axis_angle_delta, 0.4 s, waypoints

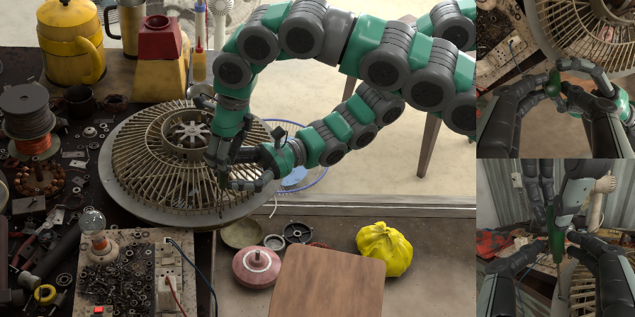R 787 242 185, 64 76 3, 76 -64 3, 31, tips 0 -25 145, 12 24 147, -12 23 146. L 788 244 228, 6 3 -100, -20 -98 -5, 12, tips 0 14 145, 12 -17 147, -12 -13 145. Camera 435 1195 1163, 24 -70 -67, -94 -35 3

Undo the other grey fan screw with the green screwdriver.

right position: 0.0 0.0 0.0; gripper: 3.1; thumb: 0.0 0.1 -0.1; index: 0.0 0.0 0.0; middle: 0.0 -0.1 0.0
left position: 0.3 -0.1 -0.1; rotation: -0.04 0.00 1.00 54.3; gripper: 0.0; thumb: 0.0 -2.6 -1.4; index: 0.0 2.5 -1.1; middle: 0.0 1.7 -0.8
